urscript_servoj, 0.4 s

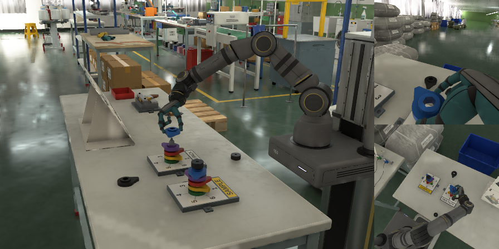R joints 47 40 15 84 52 56 -54, 543 -144 134, -1 64 -77, 100 2 0, 33, tips 14 7 104, 13 69 105, 5 37 53. Torso joints 512. Base. Camera 942 1053 585, -34 -88 -32, -93 36 0
servoj([0.8206, 0.7029, 0.2660, 1.4746, 0.9101, 0.9769, -0.9411])
rq_move(150)
set_thumb([0.014, 0.007, 0.104])
set_index([0.013, 0.069, 0.105])
set_middle([0.005, 0.037, 0.053])
set_torso([0.512])
set_base([0.000, 0.000, 0.0000])

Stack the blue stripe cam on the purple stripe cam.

servoj([0.8160, 0.7752, 0.2648, 1.4278, 0.9038, 0.9911, -0.9542])
rq_move(199)
set_thumb([0.015, 0.016, 0.104])
set_index([0.014, 0.060, 0.104])
